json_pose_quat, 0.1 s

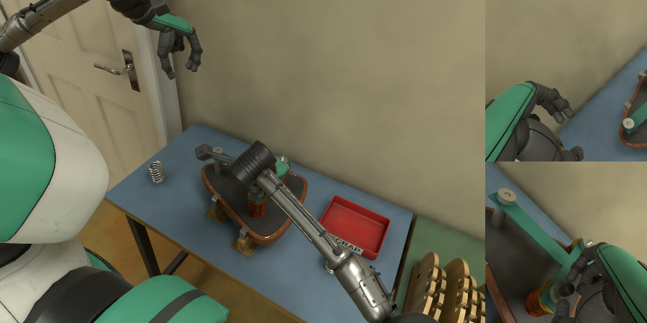R 468 -107 972, 4 1 -100, 98 18 4, 14, tips 17 27 106, 18 67 108, 6 44 74, -10 40 66, -21 39 59. L 502 123 1196, 1 0 -100, -98 20 0, 40, tips 15 -20 124, 24 -74 125, 6 -75 125, -10 -40 66, -22 -39 59. Base. Camera 37 -315 1514, 63 37 -69, 53 -85 2
{"right": {"position": [0.468, -0.107, 0.972], "rotation": [0.014, 0.639, 0.769, 0.015], "gripper": 0.014, "thumb": [0.017, 0.027, 0.106], "index": [0.018, 0.067, 0.108], "middle": [0.006, 0.044, 0.074], "ring": [-0.010, 0.040, 0.066], "little": [-0.021, 0.039, 0.059]}, "left": {"position": [0.502, 0.123, 1.196], "rotation": [0.003, -0.634, 0.773, -0.001], "gripper": 0.040, "thumb": [0.015, -0.020, 0.124], "index": [0.024, -0.074, 0.125], "middle": [0.006, -0.075, 0.125], "ring": [-0.010, -0.040, 0.066], "little": [-0.022, -0.039, 0.059]}, "base": [0.000, 0.000, 0.000]}

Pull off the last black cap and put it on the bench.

{"right": {"position": [0.467, -0.107, 0.972], "gripper": 0.011, "thumb": [0.017, 0.030, 0.106], "index": [0.018, 0.064, 0.108], "middle": [0.006, 0.044, 0.073]}, "left": {"thumb": [0.015, -0.019, 0.124], "ring": [-0.010, -0.040, 0.065], "little": [-0.021, -0.039, 0.060]}}
